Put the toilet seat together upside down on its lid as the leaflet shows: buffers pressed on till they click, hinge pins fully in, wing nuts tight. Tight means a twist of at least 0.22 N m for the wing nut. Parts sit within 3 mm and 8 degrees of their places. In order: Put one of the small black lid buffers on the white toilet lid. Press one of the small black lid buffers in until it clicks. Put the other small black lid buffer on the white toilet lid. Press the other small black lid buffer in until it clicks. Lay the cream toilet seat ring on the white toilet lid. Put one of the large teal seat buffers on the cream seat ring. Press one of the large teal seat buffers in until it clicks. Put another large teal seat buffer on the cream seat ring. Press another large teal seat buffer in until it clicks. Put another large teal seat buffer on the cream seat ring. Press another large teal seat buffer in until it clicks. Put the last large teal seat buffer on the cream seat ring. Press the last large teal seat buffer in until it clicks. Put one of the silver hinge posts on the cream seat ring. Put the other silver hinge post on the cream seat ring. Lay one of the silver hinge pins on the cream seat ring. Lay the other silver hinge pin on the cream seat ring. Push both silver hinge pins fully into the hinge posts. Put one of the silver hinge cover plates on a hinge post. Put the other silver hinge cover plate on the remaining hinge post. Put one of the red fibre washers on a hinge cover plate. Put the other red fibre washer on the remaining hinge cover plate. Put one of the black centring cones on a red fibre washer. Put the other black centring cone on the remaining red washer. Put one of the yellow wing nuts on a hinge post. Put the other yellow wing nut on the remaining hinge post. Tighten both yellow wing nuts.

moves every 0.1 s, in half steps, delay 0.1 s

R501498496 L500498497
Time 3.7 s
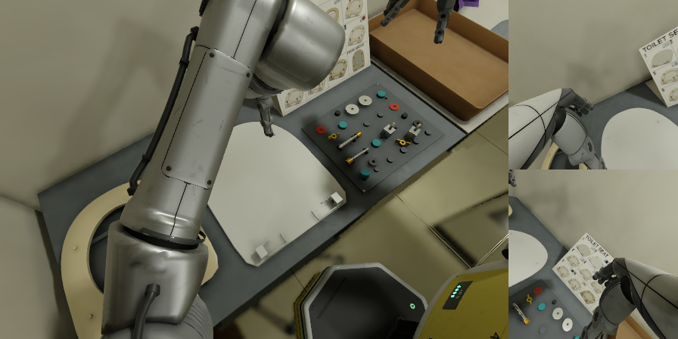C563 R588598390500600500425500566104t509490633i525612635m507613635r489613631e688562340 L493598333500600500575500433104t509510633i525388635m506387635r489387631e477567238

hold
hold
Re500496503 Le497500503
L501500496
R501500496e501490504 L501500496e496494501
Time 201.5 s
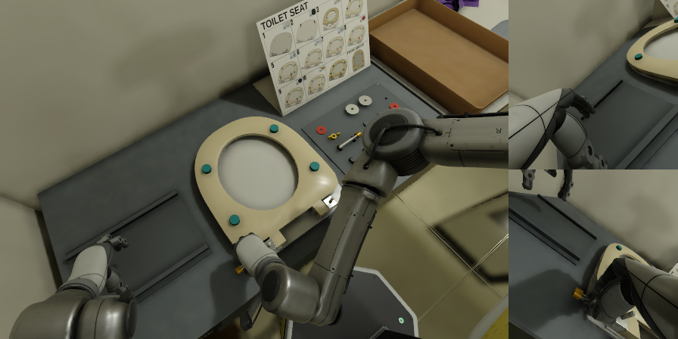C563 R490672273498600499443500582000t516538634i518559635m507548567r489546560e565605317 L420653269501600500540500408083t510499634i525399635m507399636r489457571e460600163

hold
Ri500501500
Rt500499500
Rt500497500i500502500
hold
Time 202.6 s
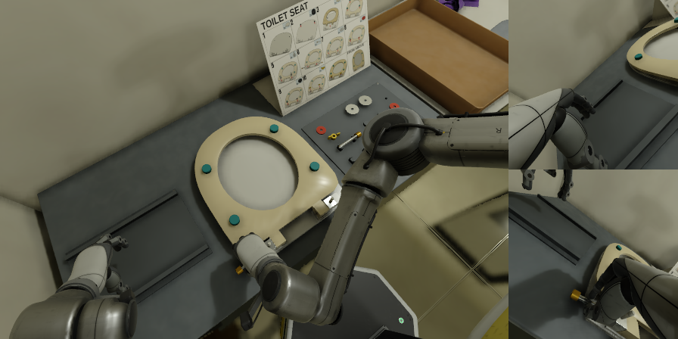C563 R490672273498600499443500582005t516535634i517565636m507547575r489543568e566605317 L420653269501600500540500408083t510499634i525399635m507399636r489457571e460600163

Rm500500502r500500502
Rm500500502
Rm500500502
Rm500500502
Rm500500502
hold
Lt500502500i499498500m499509499
Lt499506500i496493500m498534486
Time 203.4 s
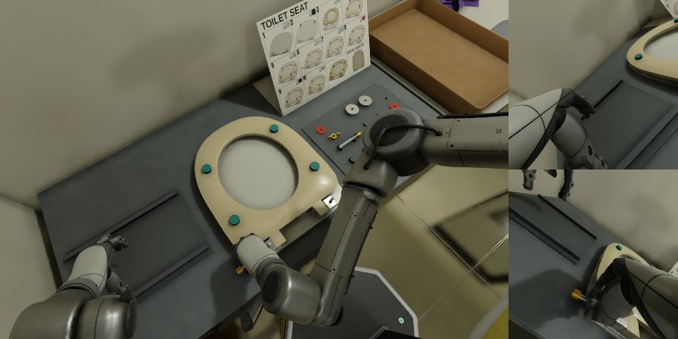C563 R490672273498600499443500582005t516535634i517566636m507547580r489543571e566605317 L420653269501600500540500408083t510499634i525399635m507400636r489457571e460600163

Lt499509499i493490499m499547466
Lt499509499i493492499m501539452
Lm502518462
hold
Li499500500m500501494
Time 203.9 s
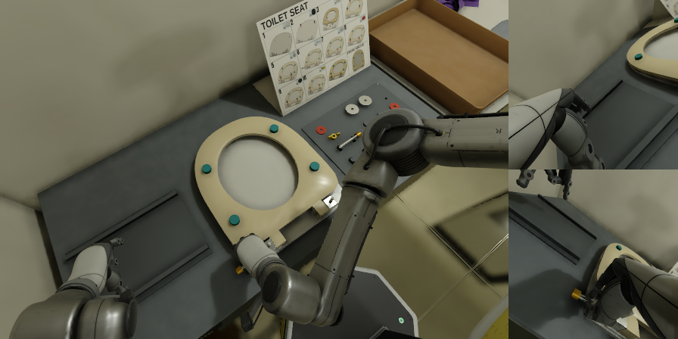C563 R490672273498600499443500582005t516535634i517566636m507547580r489543571e566605317 L420653269501600500540500408074t509510633i517388634m507453584r489457571e460600163

Lm500500498
R503490499 L508498498t501495501i500502501
R503466499 L529500496t501492501i500506501
R508440506 L556502492t502490500i500509501
R525418524e503470541 L586504491500498500500t502490500i500509500
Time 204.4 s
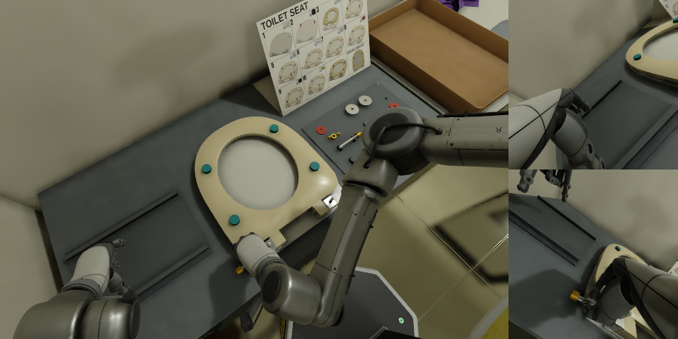C563 R490668273498600499443500582005t516535634i517566636m507547580r489543571e565604318 L422653268501600500540500408067t509505634i516391635m507453580r489457571e461601162

R543416547t499498500i499503500e520466562 L607508489t502490500i500509500
R562442572e547474576 L617512488499498502500t502490500i500510500
R576472591503502499500t500498500e570480582 L617516488t502490500i500510500
R582490600t500499500i500501500e584480582 L616522487500498500500t502490500i500510500
R585498599e594478579 L613528487t502489500i500510500
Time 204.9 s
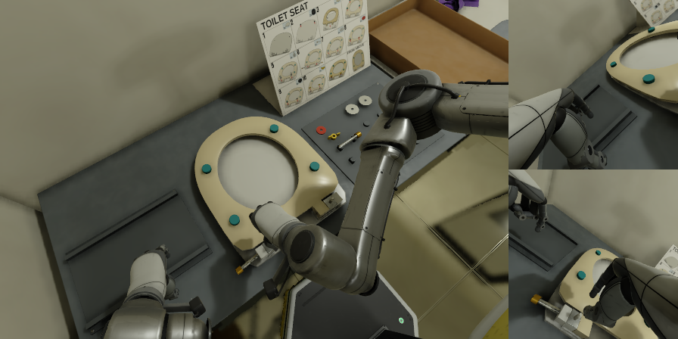C563 R505652291497600499443499582008t516533634i516568636m507547580r489543571e581597340 L453656265499600500542501409040t512488634i516409635m507453580r489457571e481614154

R583500598e598474572 L608530487500498500500t502491500i500511500
R583500598501502498500e603468566 L600528488498498499500t501492500i500511500
R584500596e607460559 L576522491498498499500t501494500i500511500
R586500598503502499500e613456551 L551514493t501493500i500511500
R583500598e614454542 L524506497t502492500i500505500
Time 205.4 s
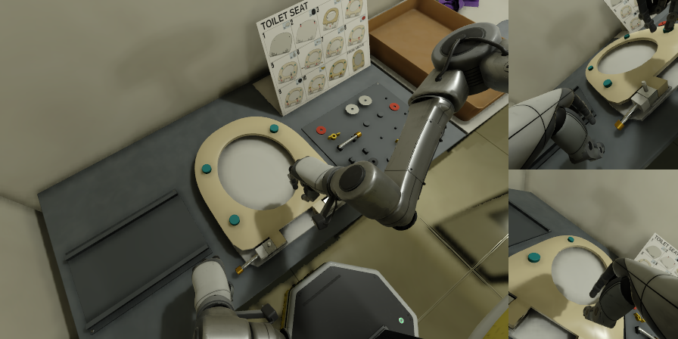C563 R526652315498600500444498583008t516533634i517568635m507547580r489543571e605590355 L477663262499600500544500410020t514475634i517424636m507453580r489457571e497622152

R582502597e616450533 Lt501491501i500505500
R582500597501502498500e614446525 Lt500499500i500505499
R583498598e614442515 L501498498t500501500i500501500
R584500596e610442505 Lt500499500i500502500
R583500595e603442498 Lt501494499i501504499
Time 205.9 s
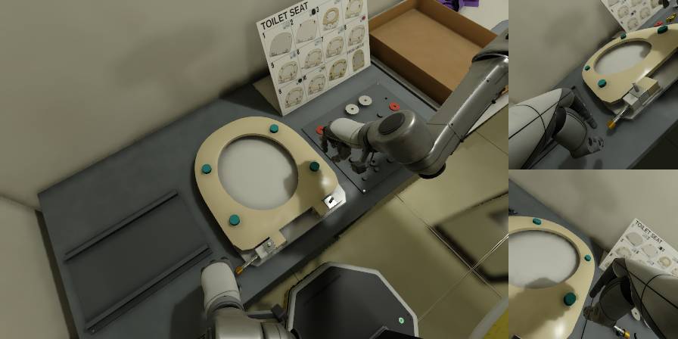C563 R551652345498600501445498583008t516533634i517568635m507547580r489543571e643572363 L479664262500600500544500410009t515469634i517433635m507453580r489457571e499622152

R581500594503502499500e592444493 Lt500499500i500501500
R572502586e577456487 Lt500499500
R551508559e551472489 Lt501493498i501507498m500500499r500500499
R529510532 Lt500501500i500499500
R511506512 Lt500501501m500500501r500500501
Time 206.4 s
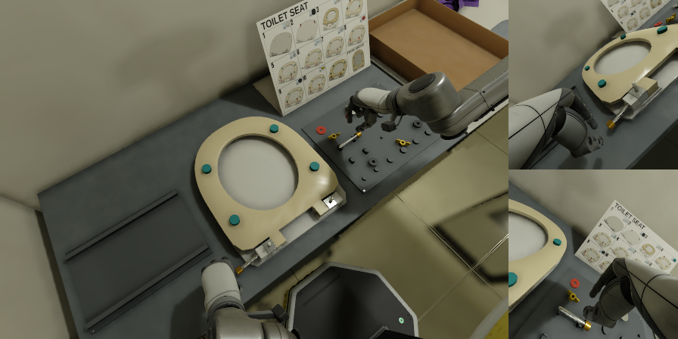C563 R569654367499600502445497584008t516533634i517568635m507547580r489543571e660562361 L480664262500600500544500410000t517462633i518439634m507453580r489456571e499622152

R502502501 Li499496501m500500501r500500501
hold
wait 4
R499498497 L499500497
hold
hold
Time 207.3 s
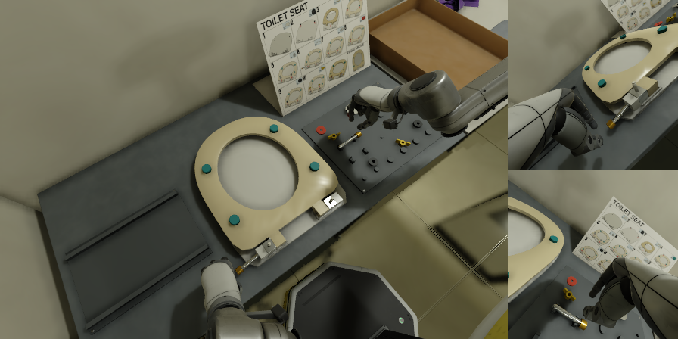C563 R569655367499600503446497584008t516533634i517568635m507547580r489543571e661562361 L479664262500600500544500410005t516465635i517435635m507453580r489457571e499622152

R503516495 L501500498
R506536492
R508548488502498501500
R506552487e496538492
R504548491e492532494
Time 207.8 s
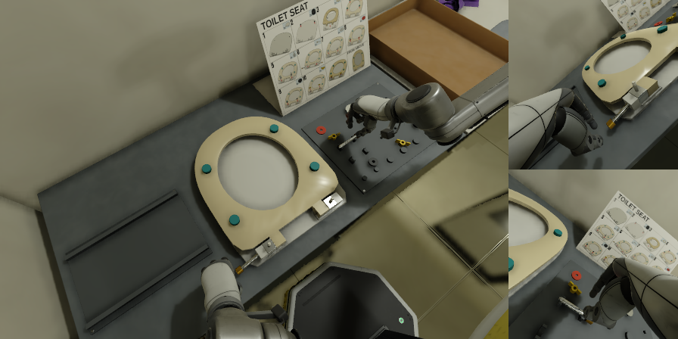C563 R571664366498600503445497583008t516533634i517568635m507547580r489543571e660570359 L480664262500600500544500410005t516465635i517435635m507453580r489457571e499622152

R503542495e492528494
R502530497e493520495
R501520498
hold
R501502498
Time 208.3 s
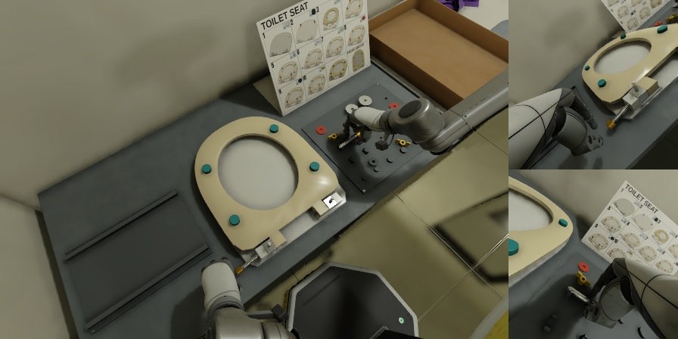C563 R571672365498600503445496583008t516533634i517568635m507547580r489543571e658575358 L480664262500600500544500410005t516465635i517435635m507453580r489457571e499622152

Rt500502500i500498500
Rt501505500i501495500
hold
Rt501504500i501495500
Rt501504500i500495500
Rt501504500i500495500
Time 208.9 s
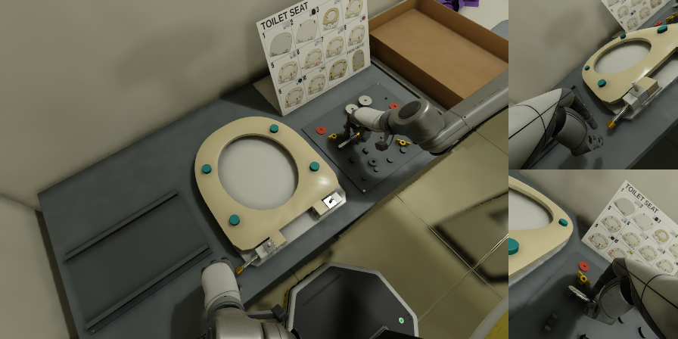C563 R571672365498600503445496583001t516538634i518562636m507547580r489543571e659575358 L480664262500600500544500410005t516465635i517435635m507453580r489457571e499622152

Rt500502499i500497499
Rt500507498i501492497m500500498r500500499
Rt501513496i502487495m500500496r500500497
Rt501515495i502487495
Rt501515495i502486495m500500497r500500497
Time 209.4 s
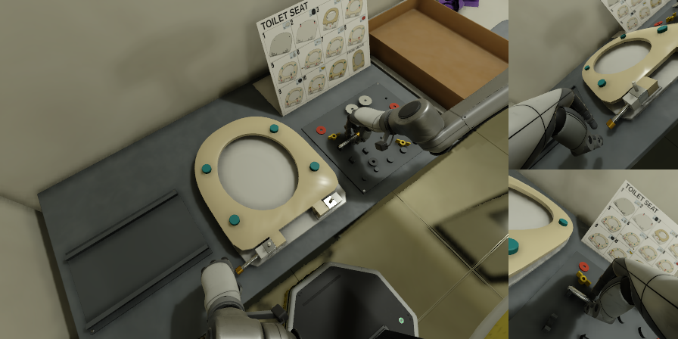C563 R571672365498600503445496583000t517539634i517560635m507547577r489543569e659575358 L480664262500600500544500410005t516465635i517435635m507453580r489457571e499622152

Rt501515495m500500497r500500497
Rt501514495m500500497r500500497
Rt501514495m500500497r500500497
Rt501514495m500500497r500501497
R501494498t501514495i503485494m500500497r500501497
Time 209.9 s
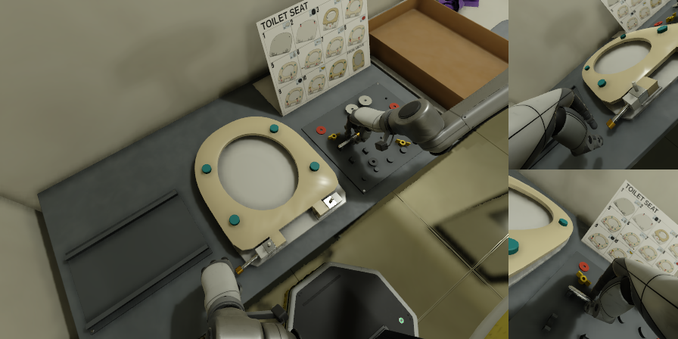C563 R571672365498600503445496583000t517540634i517560636m507547573r489543565e659575358 L480664262500600500544500410005t516465635i517435635m507453580r489457571e499622152

R501482498t501514495m500500497
R499468494t501514495m500500497r500501498
R498462467t501514495m500501497
R497464437498498499500t501515495i502486495r500502499e495494504
R496474410499498497500t501515495e484514501
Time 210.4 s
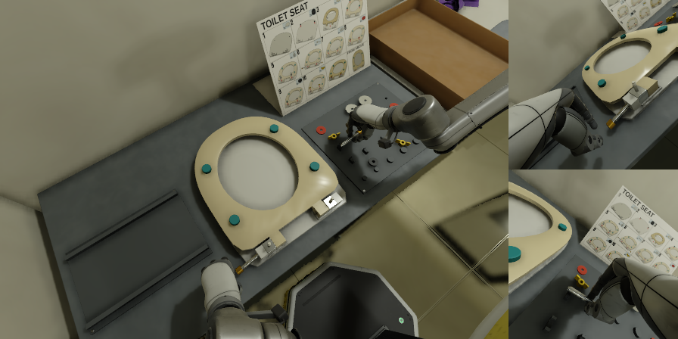C563 R571666360498600503445497583000t517539634i518560635m507548568r489545561e660572358 L480664262500600500544500410005t516465635i517435635m507453580r489457571e499622152

R494486392499500497500t501515495e475536497
R494500385498500496500t501514495
R495514390498500496500t501514495
R495526412499500497500t501514495
R494530438499500497500t501514495e465552484
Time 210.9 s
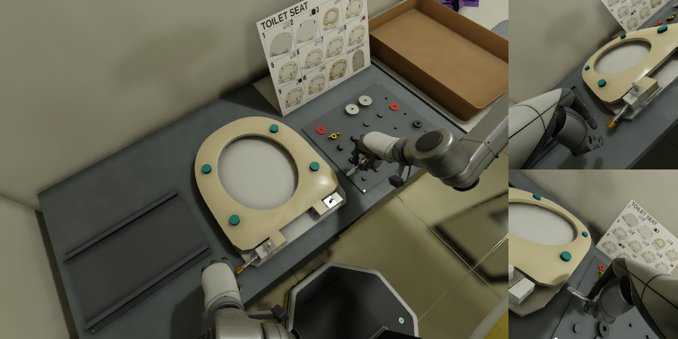C563 R569665335500600502444499583000t517540634i519560636m507549568r489547561e654584356 L479664261500600500544500410005t516465635i517435635m507453580r489457571e499622152

R488528460t501514495
R483524479t501514495
R490512490t501514495
R498502496t501514495
R501498498t501514495
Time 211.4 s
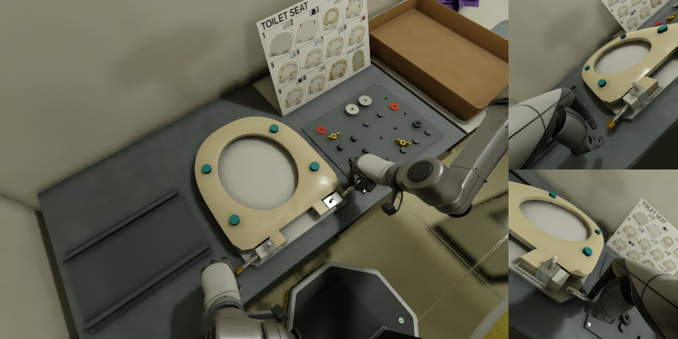C563 R566672325502600502444500583000t517540634i519560636m507549568r489547561e647594353 L479664262500600500544500410005t516465635i517435635m507453580r489457571e499622152

Rt501514495
Rt501514495
Rt501514495
Rt501514495
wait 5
R503500499
hold
hold
hold
R499498497500504500500
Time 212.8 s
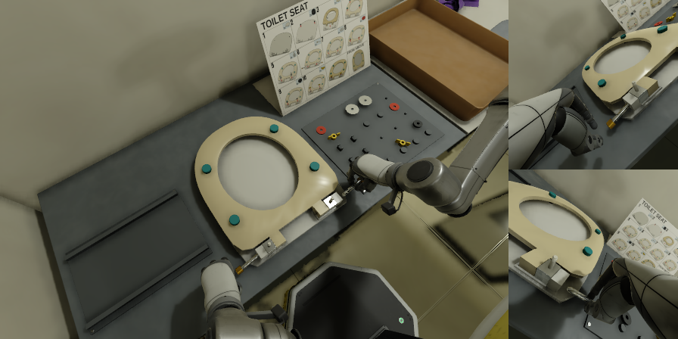C563 R566672325502600502444500583000t517540634i519560636m507549568r489547561e647594353 L479664261500600500544500410005t516465635i517435635m507453580r489457571e499622152

R496496495500512500500
R496496492501514498500
R494498491
R493500493
R493498495
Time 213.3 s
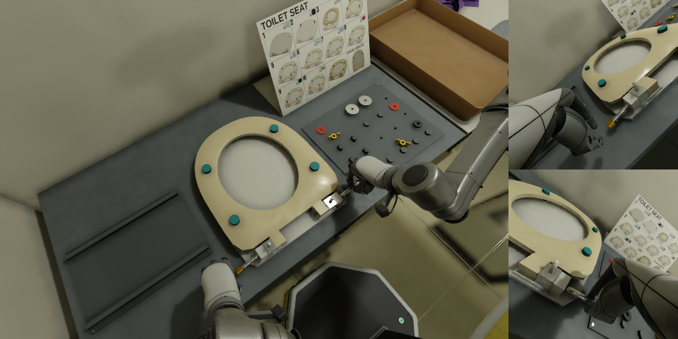C563 R565672324502600502451500587000t517540634i519560636m507549568r489547561e645597351 L479664261500600500544500410005t516465635i517435635m507453580r489457571e499622152

R492498494
R493498493e486500503
R493498493
R495498494
R495498494
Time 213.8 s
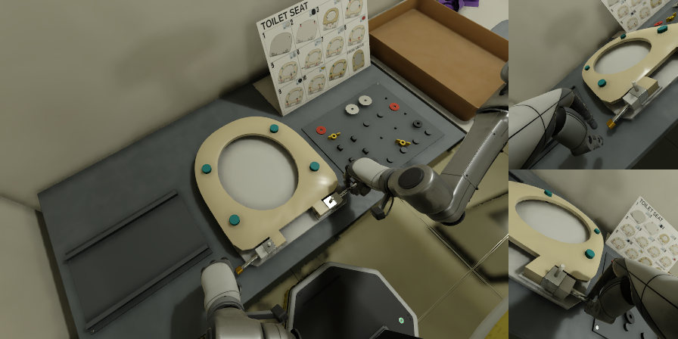C563 R563672322503600502451500587000t517540634i519560636m507549568r489547561e642598351 L479664261500600500544500410005t516465635i517435635m507453580r489457571e499622152

R493498493
R493498493
R495500494
R495500494
R495498494
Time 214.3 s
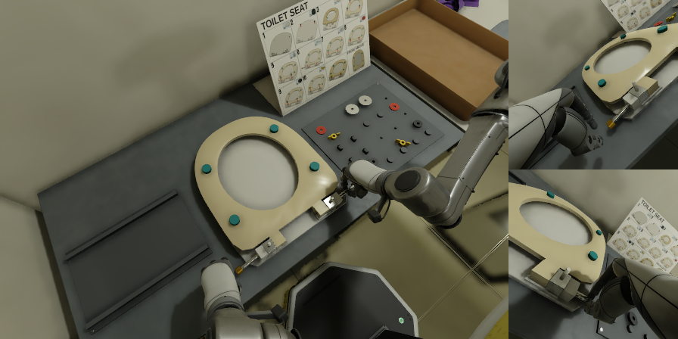C563 R560672321502600502451500587000t517540634i519560636m507549568r489547561e639600350 L479664261500600500544500410005t516465635i517435635m507453580r489457571e499622152

R495498497
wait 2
R501498498
hold
Rt501507498i500492497
R502498497t500499500i500499500
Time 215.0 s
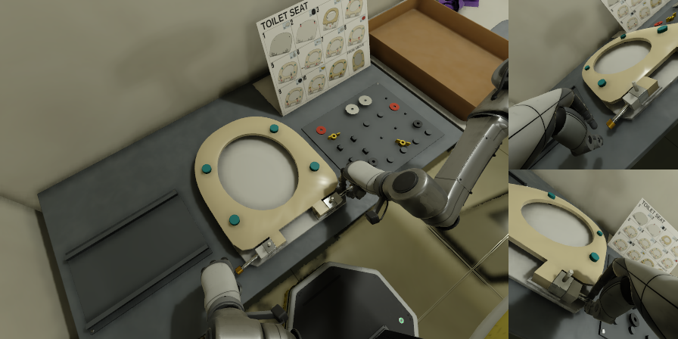C563 R560672321502600502451500587000t517539634i518560636m507549568r489547561e639600350 L479664261500600500544500410005t516465635i517435635m507453580r489457571e499622152

Ri500501500
hold
Rt500500499i500501500
Rt500499500i500501500
Rt499497500i500503500
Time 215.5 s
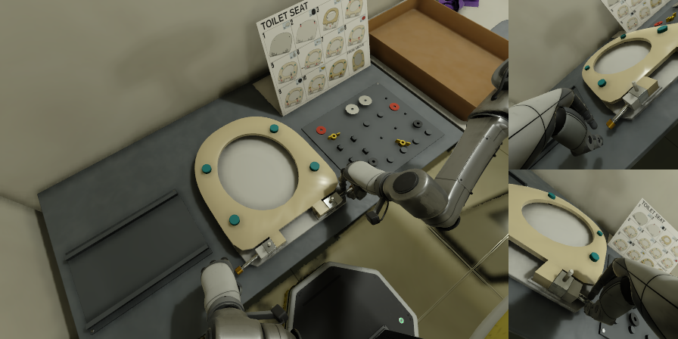C563 R560672320502600502451500587001t516538634i518562636m507549568r489547561e639600350 L479664261500600500544500410005t516465635i517435635m507453580r489457571e499622152

Ri500504499m500500502r500499502
Rt500499500i499503499r500498505
Ri499502500m500499507r500499506
Rm500499504r500499506
R502500497i499500500m500499507r500499505
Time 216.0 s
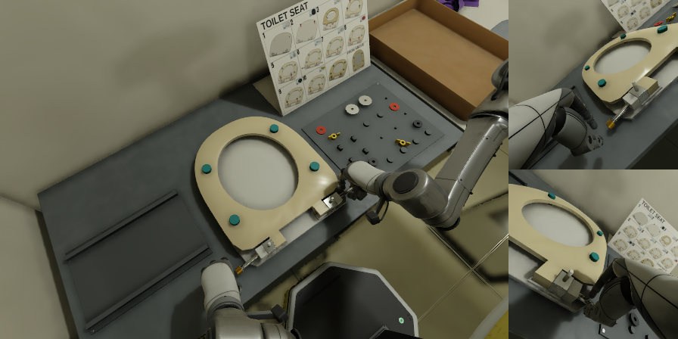C563 R560672320502600502451500587005t516536634i518566636m507547573r489545567e639600350 L479664261500600500544500410005t516465635i517435635m507453580r489457571e499622152

Rm500500506r500499504
hold
hold
Rm500500501
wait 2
R504474501499498502500 L504516501
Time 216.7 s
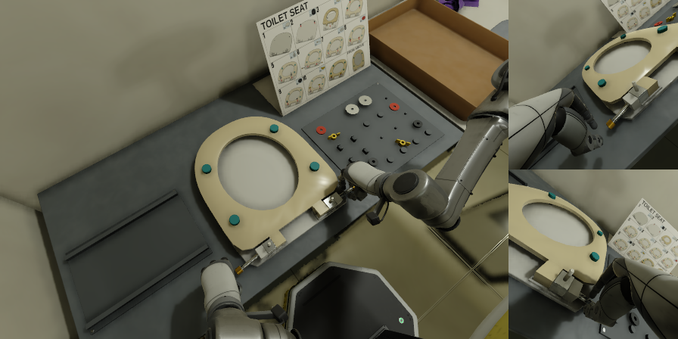C563 R560672320503600502451500587005t516536634i517566635m507547580r489544571e639601350 L479664261500600500544500410005t516465635i517435635m507453580r489457571e499622152

R514454505499494502500e515468520 L505534503
R550466519499480502500e560436529 L507540505
R578488531498466503500e602414524 L506536502
R566510524495472504500e587434511 L507520500
R538526509496484502500e544474499
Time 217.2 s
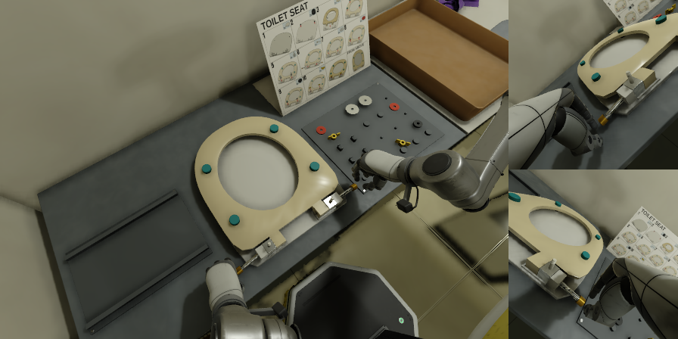C563 R571666325500600501437500577005t516536634i517566635m507547580r489544571e651588355 L480673262500600500544500410005t516465635i517435635m507453580r489457571e502624153

R512538501e512504493 L498500499
R498538499500498500500
R497524498
hold
hold
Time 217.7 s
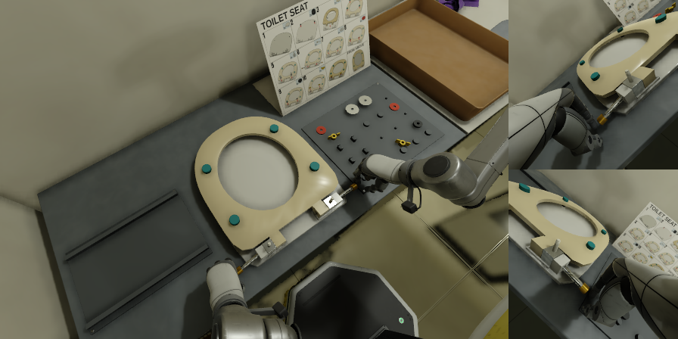C563 R573674325500600500433500574005t516536634i517566635m507547580r489544571e656588353 L480674262500600500544500410005t516465635i517435635m507453580r489457571e503624153

hold
hold
hold
R498498496 L503498499
R496498495 L508498503
R495498494 L509498504
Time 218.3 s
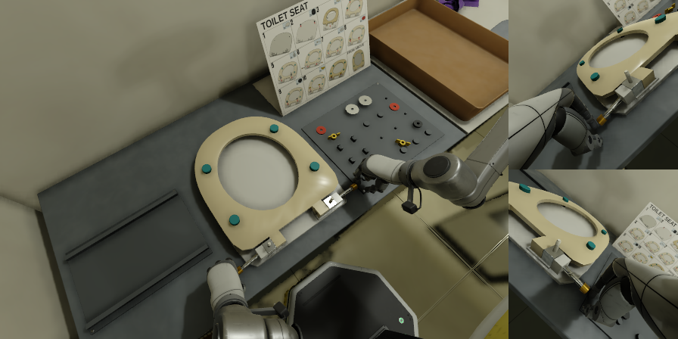C563 R573674325500600500433500574005t516536634i517566635m507547580r489544571e656588353 L481673263500600500544500410005t516465635i517435635m507453580r489457571e503625153

R493496493 L505498503
R493496493 L506498502
R493496493 L508498503
R491496492 L509498504
R491496492 L511498505
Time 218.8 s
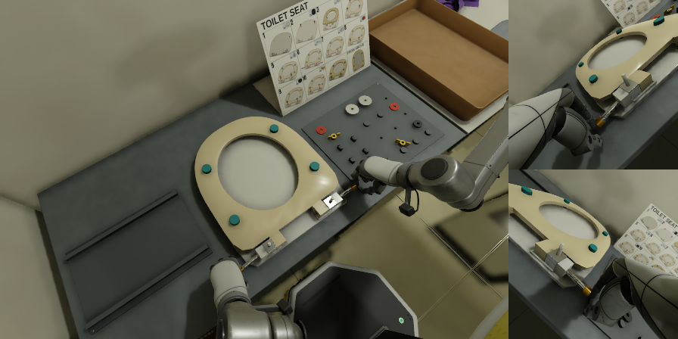C563 R571673323500600500433500574005t516536634i517566635m507547580r489544571e654589353 L482673264500600500544500410005t516465635i517435635m507453580r489457571e504626154

R493496493 L511498505i500499501
R493498493 L511498505
R493498493 L511496505
R493496493 L511496505
R493496493e483502503 L511498505502500501500i500501500
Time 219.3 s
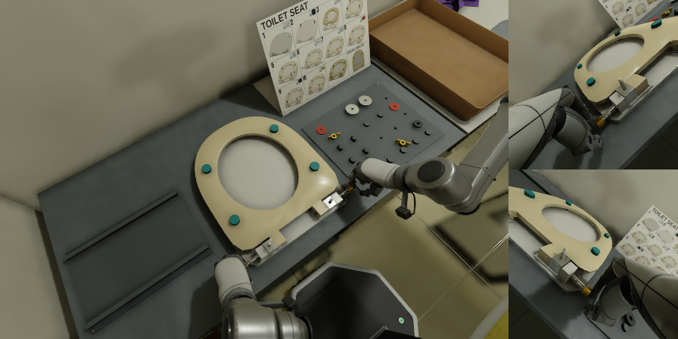C563 R568672322500600500433500574005t516536634i517566635m507547580r489544571e651591353 L485672266500600500544500410005t516465635i517433636m507453580r489457571e506627156

R493498493i500499501 L509498504
R493498493 L509496504i500501499
R491496492 L509496504
R491496492 L509498504
R492498494i500500499 L509498504
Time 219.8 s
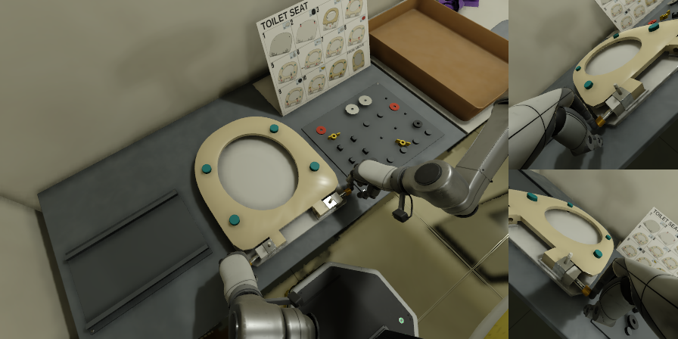C563 R566672320500600500433500574004t516536634i517565636m507547580r489544571e648593353 L488672267499600500544501410004t516465635i517435635m507453581r489457571e508629157

R492498494 L509498504
R493498493 L508498506i500499500
R493498493i500501500 L508498506
R493498493 L509498504
R493498493 L509498504
